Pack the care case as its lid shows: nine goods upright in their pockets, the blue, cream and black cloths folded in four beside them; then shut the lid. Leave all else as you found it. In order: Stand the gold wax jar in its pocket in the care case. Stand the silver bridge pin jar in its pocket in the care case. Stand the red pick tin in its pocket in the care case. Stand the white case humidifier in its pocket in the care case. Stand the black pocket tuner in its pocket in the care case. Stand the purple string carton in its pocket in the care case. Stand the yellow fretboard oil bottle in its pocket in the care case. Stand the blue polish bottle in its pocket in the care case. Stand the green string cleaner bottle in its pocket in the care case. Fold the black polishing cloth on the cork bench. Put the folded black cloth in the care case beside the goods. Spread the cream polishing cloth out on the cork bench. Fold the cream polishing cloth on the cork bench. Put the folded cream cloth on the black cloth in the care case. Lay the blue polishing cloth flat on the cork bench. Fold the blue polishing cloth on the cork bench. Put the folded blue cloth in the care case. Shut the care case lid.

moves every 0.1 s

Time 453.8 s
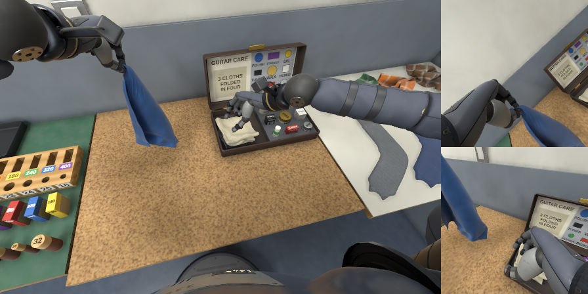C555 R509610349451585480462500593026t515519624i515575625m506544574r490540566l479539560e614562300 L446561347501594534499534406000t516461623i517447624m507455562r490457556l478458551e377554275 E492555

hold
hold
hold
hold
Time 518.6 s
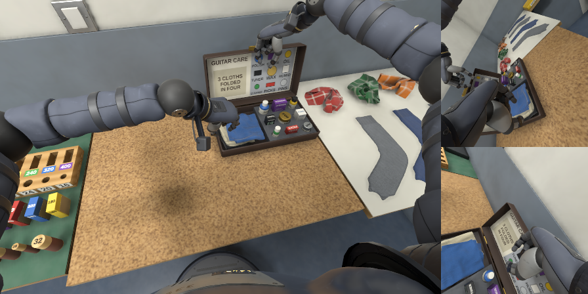C555 R538590398500600501426499567012t515527624i516566625m506543574r490540566l479539559e596547315 L501611340497597524407506463018t515476624i515430625m506456574r490460566l478461559e403565298 E492555

R500488516500515500500r501500500 L462501487499499500500e467494479
R500488515501515500500t500505499i500496499m500501500r501500499l500500499e491488504 L462501487
R500488515501516500500t500501500i499499500m500501501r501500500l501500500e490487504 L462501487
R500488515501516500500t500504499i500498500m500501500e489488504 L462501487499500500500
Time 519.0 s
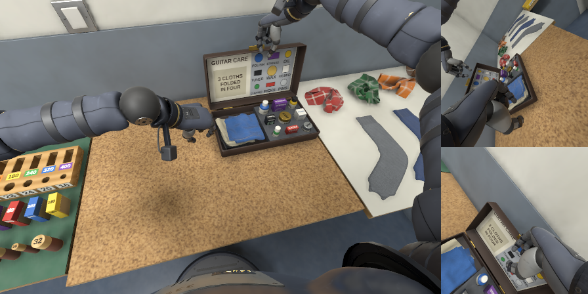C555 R538584405500600501444499583010t515529624i516565625m506544574r491540565l479539559e592542316 L485611335497597523408506462018t515476624i515430625m506456574r490460566l478461559e389563287 E492555

R499489516501515500500t500499501i500501501m500500501r500500501l500500501 L463502486
R498493522501514500500t500503500i500498500m500500499r499500500l500501500 L463503485499498499500
R497499528501514500500t500499500i500501500m500500501 L464504483499497499500
R495504533501513500500t500499500i499500500 L465504481499497499500
